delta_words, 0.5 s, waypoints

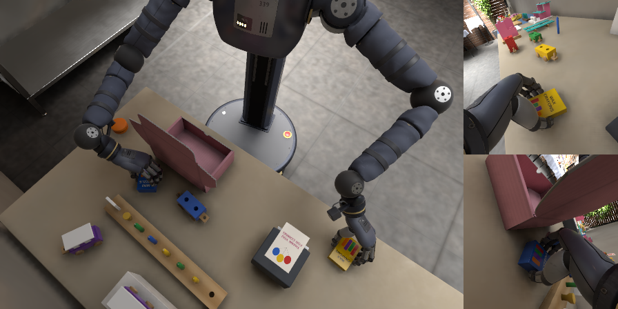R -266 872 363, 13 93 -34, 99 -13 2, 53, tips 15 12 125, 21 79 125, 4 81 126, -12 77 122, -27 77 110. L 341 876 132, -21 92 -34, -71 10 70, 56, tips 16 -9 125, 21 -80 126, 4 -80 125, -13 -77 122, -27 -77 109. Base. Camera 898, 1 89 46, 100 -1 0

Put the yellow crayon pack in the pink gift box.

R right 1 tipaway 0 close 17t500519498i500488499m500493499r500496500l500498500 L right 0 close 17t499479497i500510499m500508499r500501500l500500500 B500500500
